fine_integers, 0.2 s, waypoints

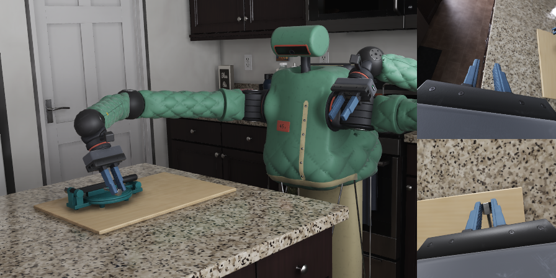R 976 -59 1013, 0 50 -87, 100 0 0, 20. L 588 427 1203, 76 -7 -64, -9 -100 0, 29. Base. Camera 1942 1150 1427, -74 -65 -18, -66 75 -4
97616,-5914,101335,-19226,-19290,-5154,1965,58845,42692,120256,28061,-1239,13138,2859,0,0,0

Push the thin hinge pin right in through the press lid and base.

96542,-7350,103244,-20891,-17832,-5562,0,58877,42631,120260,28073,-1249,13139,2859,-1,7,1
